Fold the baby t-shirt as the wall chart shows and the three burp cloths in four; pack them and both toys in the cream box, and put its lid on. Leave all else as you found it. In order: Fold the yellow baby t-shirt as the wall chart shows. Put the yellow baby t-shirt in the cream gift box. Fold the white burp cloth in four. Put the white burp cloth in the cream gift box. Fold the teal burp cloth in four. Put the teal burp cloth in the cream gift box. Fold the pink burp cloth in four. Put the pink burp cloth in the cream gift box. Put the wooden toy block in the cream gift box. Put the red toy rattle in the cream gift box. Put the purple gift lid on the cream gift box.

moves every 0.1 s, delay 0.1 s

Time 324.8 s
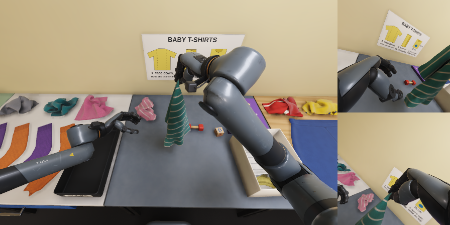C549 R507572349472589535469457585000t515542623i524551625m506550625r487548621e583605281 L461632350588547501501500400051t517487624i527420625m506420624r484420621e377578254 E500549

hold
hold
hold
hold
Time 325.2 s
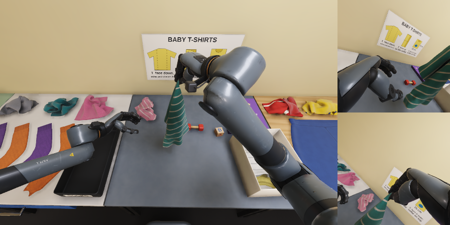C549 R507572349472589535469457585000t515542623i524551625m506550625r487548621e583605281 L461632350588547501501500400051t517487624i527420625m506420624r484420621e377578254 E500549

hold
hold
hold
hold
hold
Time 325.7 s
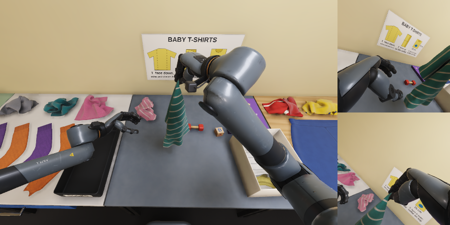C549 R507572349472589535469457585000t515542623i524551625m506550625r487548621e583605281 L461632350588547501501500400051t517487624i527420625m506420624r484420621e377578254 E500549

hold
hold
hold
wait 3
Le498493504
